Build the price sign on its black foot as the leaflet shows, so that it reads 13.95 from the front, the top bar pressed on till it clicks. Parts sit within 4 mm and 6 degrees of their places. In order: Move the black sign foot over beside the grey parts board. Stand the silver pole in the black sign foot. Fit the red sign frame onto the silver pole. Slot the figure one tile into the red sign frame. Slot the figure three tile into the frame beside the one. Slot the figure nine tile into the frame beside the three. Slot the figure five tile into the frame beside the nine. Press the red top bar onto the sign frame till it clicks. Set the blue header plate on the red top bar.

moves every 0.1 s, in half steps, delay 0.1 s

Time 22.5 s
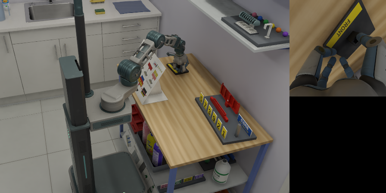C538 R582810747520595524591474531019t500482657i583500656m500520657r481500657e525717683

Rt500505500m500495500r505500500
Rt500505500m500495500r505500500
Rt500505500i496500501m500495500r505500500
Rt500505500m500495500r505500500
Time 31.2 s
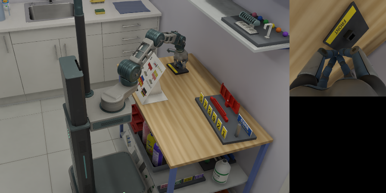C538 R582802746520595523591474531000t500488658i517500658m500506658r482500658e524714681

R496496518500498500500t500479500i516500500m500526500r485500500
R490494533500496500500
R487492544500494500500
R485492550500494500500
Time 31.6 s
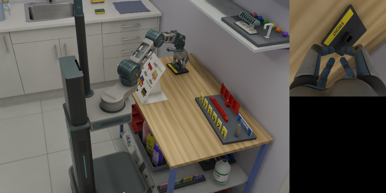C538 R581801750519595523591474532037t500471658i528500658m500527658r471500658e524716683

R487490553501494498500
R486492548503494499500
R490494539503494499500
R494494528
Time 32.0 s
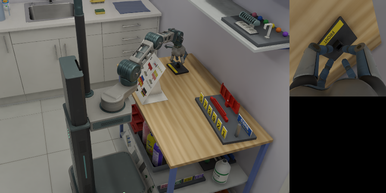C538 R578800761518595524589473536046t500467658i532500658m500532658r468500658e523723689

R497496514
R499500504500500500500
R501500498
hold
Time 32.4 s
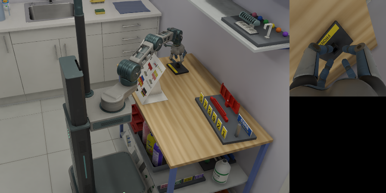C538 R577799764518595525589473538046t500467658i532500658m500532658r467500658e522727691

R501506498
R502518501
R502530501
R500538500
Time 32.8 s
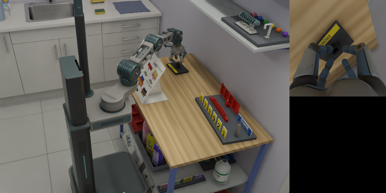C538 R577801764518595525589473538046t500467658i532500658m500532658r467500658e523727691

R501538498
R501534498
R500526500
R500512500
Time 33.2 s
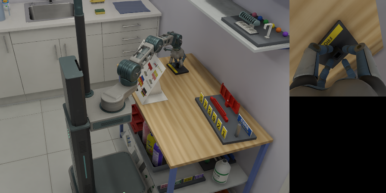C538 R577808764518595525589473538046t500467658i532500658m500532658r467500658e523730691

hold
hold
Rt500506500i494500500m500494500r506500500
R500500500
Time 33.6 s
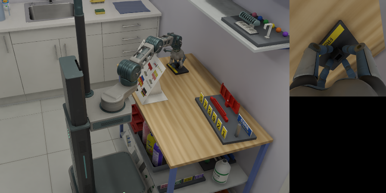C538 R577810764518595525589473538046t500468658i532500658m500532658r468500658e523731692

Rt500506500i494500500r506500500
Rt500506500i494500500m500494500r506500500
Rt500506500i494500500m500494500r506500500
Rt500506500i497500500m500494500r506500500
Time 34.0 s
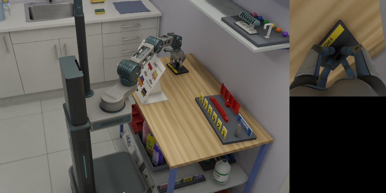C538 R577810764518595525589473538030t500476658i525500658m500525658r475500658e523731692

Rt500501499i499500499m500494499r501500499
Rt500502499i496500499m500499500r504500499
Rt500514493i478500489m500481490r522500489
Rt500527484i460500474m500464475r540500474
Rt500536475i449500457m500452459r551500457
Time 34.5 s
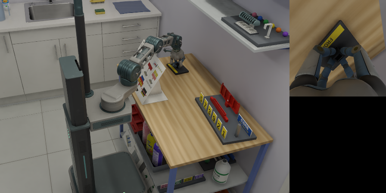C538 R577810764518595525589473538022t500479657i523500658m500520657r477500658e523731692

hold
R500494500t500533477i450500458
R500484500
R500474500
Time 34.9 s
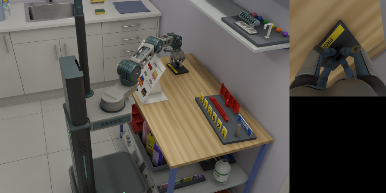C538 R577810764518595524589474538020t500480656i522500658m500519657r478500658e523731692

R500462500
R500452500
R502446501
R499440497
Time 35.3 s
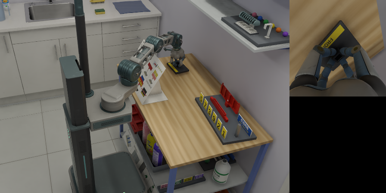C538 R577807764518595524589474538020t500480656i522500658m500519657r478500658e523730691

hold
hold
hold
hold
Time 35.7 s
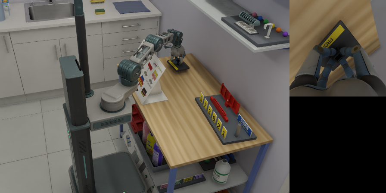C538 R577803764518595524589474538020t500480656i522500658m500519657r478500658e523728691

hold
hold
R497478497
R498476495
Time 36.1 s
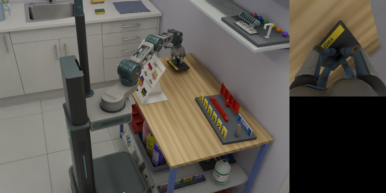C538 R577803764518595524589474538020t500480656i522500658m500519657r478500658e523728691

hold
hold
hold
R497482497
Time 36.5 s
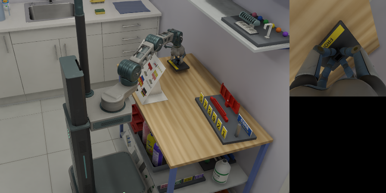C538 R577802764518595524589474538020t500480656i522500658m500519657r478500658e523727690

R499478491
R503468480
R513458460
R521446438
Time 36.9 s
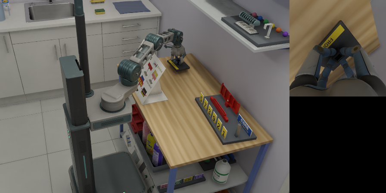C538 R578800762518595524589474538020t500480656i522500658m500519657r478500658e523725690

R524440419e501436458
R521440412500502500500e497436452
R514444411e496436447
R513448409e497438445
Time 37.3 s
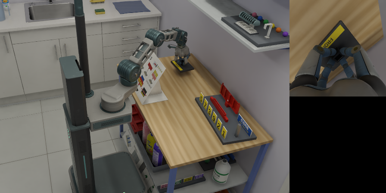C538 R583793746518595524589474537020t500480656i522500658m500519657r478500658e523713680

R514450405500502500500e497444441
R511452404e494450442
R506456404
R504460403
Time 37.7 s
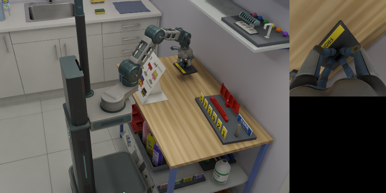C538 R586786726518595524589474537020t500480656i522500658m500519657r478500658e522702668

R503464403500502500500
R501468400
R499470401
R497472401
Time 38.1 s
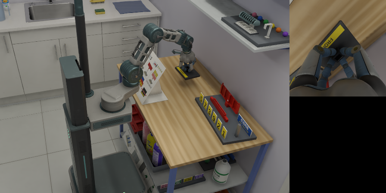C538 R587783706518595524590474536020t500480656i522500658m500519657r478500658e519694656

R497476401499502502500
R495480400
R495484400
R493488401
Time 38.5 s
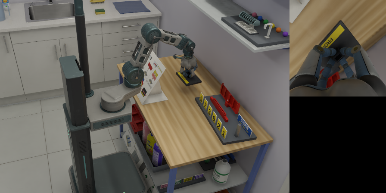C538 R587781686518596523590475535020t500480656i522500658m500519657r478500658e516689645

R492490401
R492494403498502499500
R492496403
R490500402499502502500
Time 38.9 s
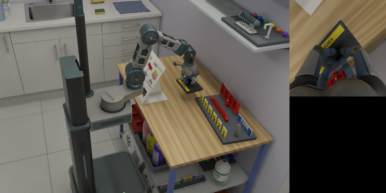C538 R586783665518596522590475535020t500480656i522500658m500519657r478500658e513687636

R492502403
R494504404
R494508404
R493512405
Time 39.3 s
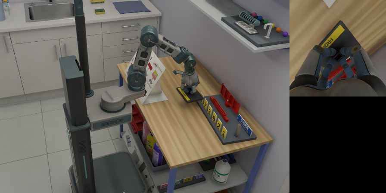C538 R585787645518596522591475534020t500480656i522500658m500519657r478500658e513686628

R493514405498502499500
R494516408
R494520408499502502500
R496524409
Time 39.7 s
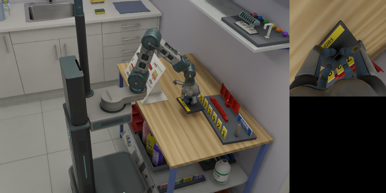C538 R585793625518596521591476534020t500480656i522500658m500519657r478500658e516686620

R500526410500502500500
R499526416
R499526429
R499522451
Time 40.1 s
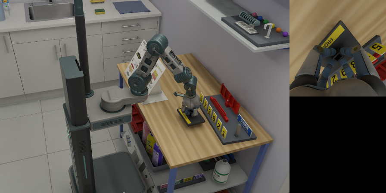C538 R585802607517596521591476533020t500480656i522500658m500519657r478500658e524688609

R500514472498502499500
R497508490
R496504499
R497504501
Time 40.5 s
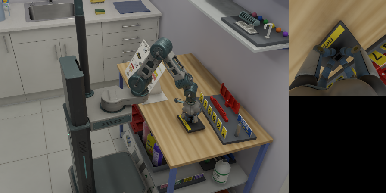C538 R585808602517596520592476532020t500480656i522500658m500519657r478500658e529691603

R498500499
hold
hold
R497502501t500521488i466500479m500468479r534500479
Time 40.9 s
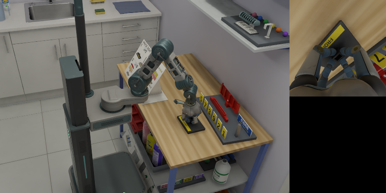C538 R586810602517596520592477532020t500481656i522500658m500519657r478500658e531692603

Rt500504498i494500497m500494497r506500497
Rt500498500i502500500m500502500r498500500
Rt500496500i504500500m500504500r496500500
Rt500493500i506500500m500508500r493500500
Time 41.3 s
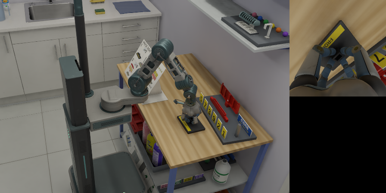C538 R586810602518596520592476532024t500478656i525500658m500522657r476500658e531692602

R498502499t500492501m500508500
Rt500495501m500506500
Rm500502500r499500500
R500494500t500498500i502500499m500502500r498500499
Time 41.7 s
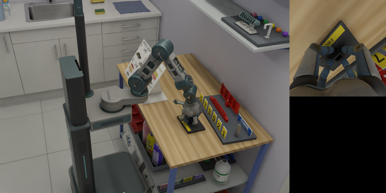C538 R585811602518596521592476532040t500471657i530500658m500529657r470500658e531692602

R500476500t500498500m500502500
R500458500i501500500
R505450498497500497500
R517448494495502492500
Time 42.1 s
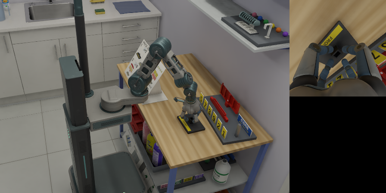C538 R585805602518596520591476532043t500469657i531500657m500531657r468500657e528690604

R542450486489504483500
R566454478485506477500t500504500i495500500m500495500r504500500e486496525
R585456474484508475500e502502522
R593460469482510474500t500504500r504500500
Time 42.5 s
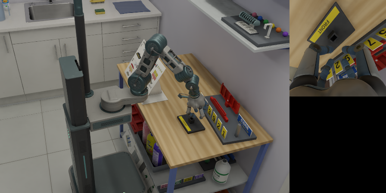C538 R596794598531594511589467532039t500471657i529500658m500529657r470500657e523688608

R596468466481512476500t500504499i493500497m500494498r506500498
R599474465482512478500t500501500i499500500m500499500r501500500
R600478461487510482500
R599478454492506486500m500502501r499500501
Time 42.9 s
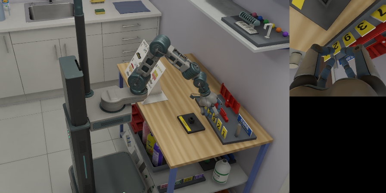C538 R617787591546589497585457530032t500474657i525500657m500525657r474500656e528690610

R597478451495506490500
R597478453497504492500i501500500
R593478456497502492500
R582482458497502490500
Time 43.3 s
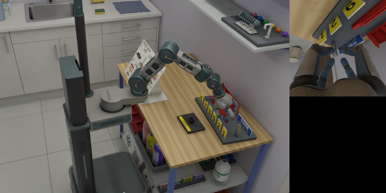C538 R638783581551586493583453528033t500474657i526500658m500526657r473500657e540696604

R561490469499502491500
R539496481
R519500490500500496500
hold
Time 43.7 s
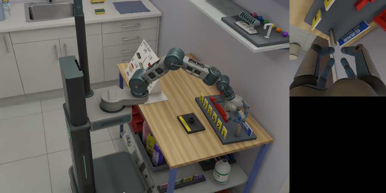C538 R650781575555583492582449528033t500474657i526500657m500526657r473500657e548703599

hold
hold
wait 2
R499502502
R499506502
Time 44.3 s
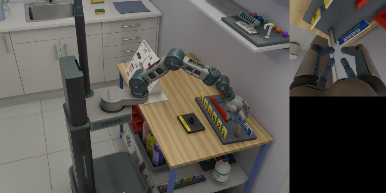C538 R650781575556583492581448528033t500474657i526500657m500526657r473500657e548703599

hold
hold
hold
R501506498500500506500
